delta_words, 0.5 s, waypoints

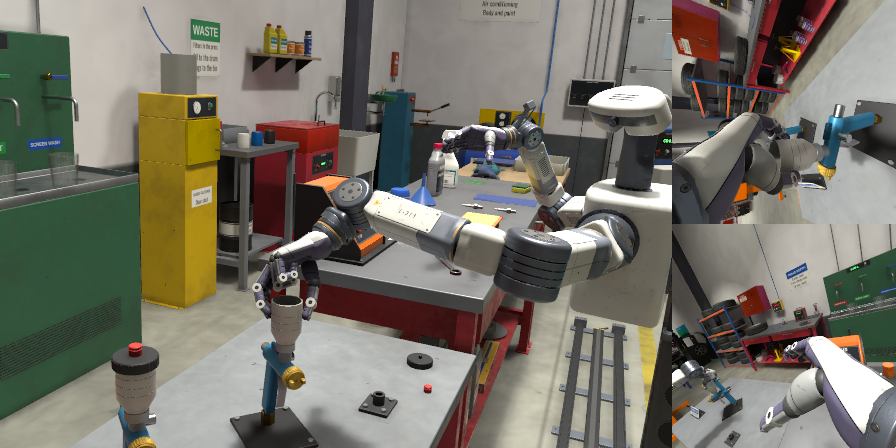R 349 183 1631, -46 43 -78, -88 -31 35, 96, tips 15 -12 123, 21 106 124, 4 106 125, -13 107 122, -28 104 102. L -60 398 1006, -3 83 -56, 100 0 -5, 48, tips 16 -16 125, 24 -79 125, 7 -79 125, -10 -42 56, -22 -41 51. Base. Camera 654, 1 24 97, 100 -5 0

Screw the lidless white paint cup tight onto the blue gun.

R right 0 L right 0 tipaway 0 open 16t500509500i500492500m500492500r500501508l500502506 B500500500
